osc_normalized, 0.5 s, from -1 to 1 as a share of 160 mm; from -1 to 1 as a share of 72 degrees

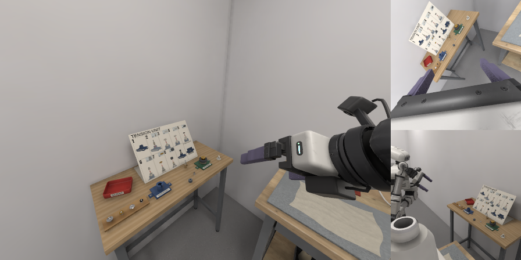R 380 -278 409, 75 -8 -66, -40 -85 -35, 110. Base. Head -26 23. Camera 251 -39 585, 83 -40 -38, -44 -90 0

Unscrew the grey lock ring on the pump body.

[0.000, 0.000, 0.000, 0.000, 0.000, 0.000, -1.00, 0.561, -0.331, -0.111, 0.000, 0.000]
